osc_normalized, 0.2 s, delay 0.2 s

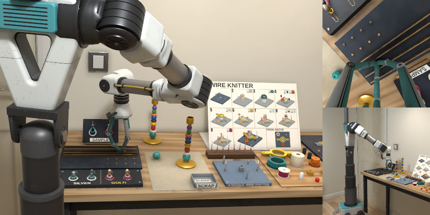R 508 -120 20, -1 -4 -100, 77 63 -3, 0, tips 0 -3 198, 5 4 199, -4 5 199. Base. Camera -911 -409 720, 94 9 -33, 12 -99 7

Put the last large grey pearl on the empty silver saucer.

[0.015, -0.056, 0.002, 0.000, 0.000, 0.000, 1.00, 0.000, 0.000, 0.000, 0.000, 0.000, 0.000, 0.000, 0.000, 0.000, 0.000, 0.000, 0.000]
